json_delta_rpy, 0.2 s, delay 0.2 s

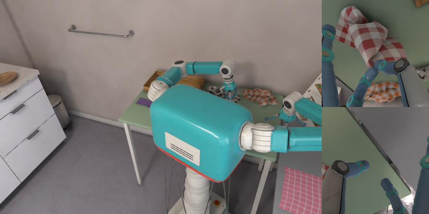R 427 -272 146, 32 10 -94, -88 -34 -34, 29, tips 0 -21 123, 93 0 111, 0 21 123, -93 0 111. L 442 58 165, 10 -14 -98, -50 85 -17, 0, tips 0 8 121, 76 0 122, 0 -4 118, -75 0 122. Base. Camera -696 -468 1095, 55 55 -62, 65 -75 -9

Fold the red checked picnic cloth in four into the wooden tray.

{"right": {"position": {"x": 0.6, "y": 14.1, "z": -7.1}, "rotation": {"roll": -0.4, "pitch": 1.6, "yaw": -1.2}, "grip": 0.08, "thumb": {"thumb_x": 0.0, "thumb_y": 5.5, "thumb_z": -2.5}, "middle": {"middle_x": 0.0, "middle_y": -7.3, "middle_z": -3.4}}}
